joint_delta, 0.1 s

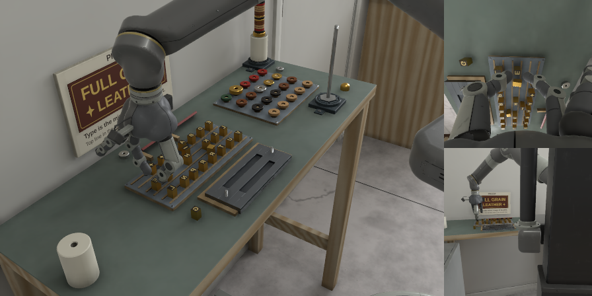R joints -46 49 8 69 -29 70 21, 508 532 62, 5 1 -100, 96 26 6, 20, tips 0 -23 176, 30 125 157, 0 21 179, -30 124 157. Torso joints 803. Base. Camera -170 885 631, 64 -51 -57, -64 -77 -3

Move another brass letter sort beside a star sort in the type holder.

R499509497505506483518501t500500500i500499501m500499500r500500500
